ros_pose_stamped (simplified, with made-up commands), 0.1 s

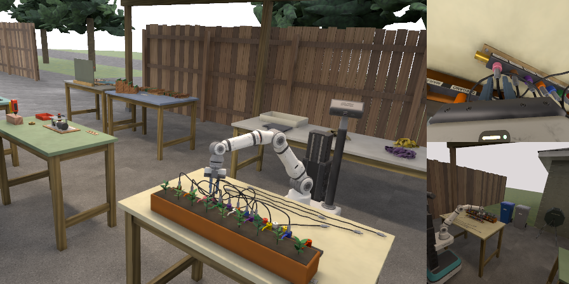R 689 -204 90, 24 16 -96, -56 83 0, 21. Base. Camera 1868 740 816, -74 -61 -29, -65 76 6
pose: {position: {x: 0.6886, y: -0.2038, z: 0.0901}, orientation: {x: -0.291, y: 0.946, z: 0.040, w: 0.137}}
gripper: {position: 0.0206}
base: {forward: 0.0000, left: 0.0000, turn_left: 0.000}

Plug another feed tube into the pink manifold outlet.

pose: {position: {x: 0.6860, y: -0.2059, z: 0.0948}, orientation: {x: -0.289, y: 0.955, z: 0.015, w: 0.059}}
